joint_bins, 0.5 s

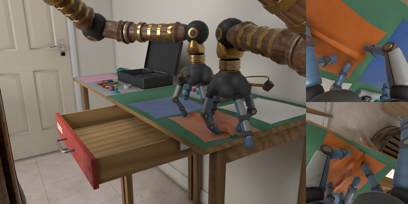R joints 42 54 -96 110 54 -97 -83, 567 -78 836, 1 0 -100, -88 48 -1, 49, tips 0 -37 177, 137 0 165, 0 32 176, -136 0 165. L joints 40 63 -99 103 62 -88 37, 620 106 838, 0 0 -100, -88 48 0, 64, tips 0 42 178, 146 0 158, 0 -42 178, -146 0 157. Torso joints 384. Base. Camera -70 -560 1134, 58 78 -26, 80 -60 -3

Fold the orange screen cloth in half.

128 128 128 128 128 128 128 93 128 122 130 133 128 124 128 134 129 123 128 124 128 128 128 127 128 128 128 67 128 124 127 121 128 133 128 135 126 133 128 133 128 128 128 128
